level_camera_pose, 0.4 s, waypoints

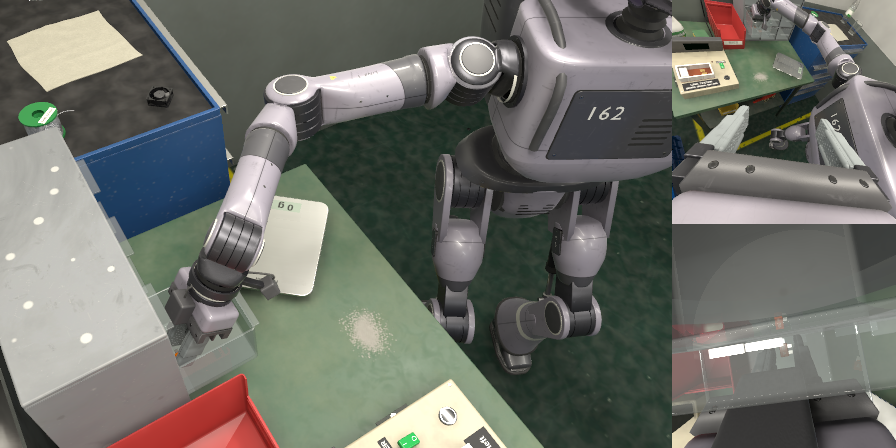R -183 785 392, -42 87 -27, -54 1 84, 27. L 552 487 523, -79 59 16, 5 -21 98, 94. Camera 912, 4 78 62, 100 -5 0
R454696348458587473446501584027 L638622381421559516505479598094

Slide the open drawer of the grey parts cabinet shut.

R464678355459587473446500584028
